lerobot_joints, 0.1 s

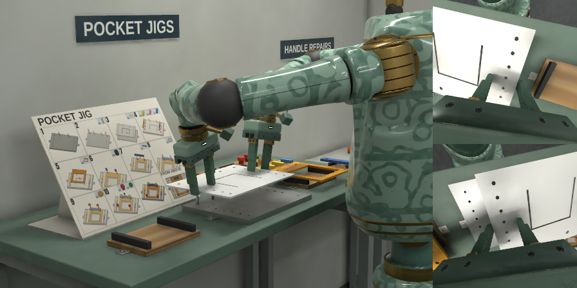R joints 87 42 -96 121 100 -85 126, 397 -114 93, 7 19 -98, 35 92 20, 51. L joints 84 31 -89 93 116 -93 69, 477 95 91, -7 -18 -98, 34 92 -20, 51. Torso joints 360. Base. Camera -39 1518 479, 31 -93 -19, -95 -32 -2
{"right_j1.pos": 86.7, "right_j2.pos": 42.1, "right_j3.pos": -95.9, "right_j4.pos": 121.2, "right_j5.pos": 100.0, "right_j6.pos": -85.2, "right_j7.pos": 126.1, "right_grip.pos": 46, "left_j1.pos": 84.5, "left_j2.pos": 30.6, "left_j3.pos": -89.5, "left_j4.pos": 93.3, "left_j5.pos": 116.0, "left_j6.pos": -92.9, "left_j7.pos": 69.0, "left_grip.pos": 46, "t1.pos": 360.1, "forward.pos": 0.0, "left.pos": 0.0, "turn_left.pos": 0.0}

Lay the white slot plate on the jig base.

{"right_j1.pos": 85.6, "right_j2.pos": 49.6, "right_j3.pos": -96.0, "right_j4.pos": 125.5, "right_j5.pos": 99.0, "right_j6.pos": -84.2, "right_j7.pos": 122.6, "right_grip.pos": 45, "left_j1.pos": 84.4, "left_j2.pos": 26.0, "left_j3.pos": -90.3, "left_j4.pos": 94.0, "left_j5.pos": 114.6, "left_j6.pos": -91.3, "left_j7.pos": 73.6, "left_grip.pos": 45, "t1.pos": 360.1, "forward.pos": 0.0, "left.pos": 0.0, "turn_left.pos": 0.0}
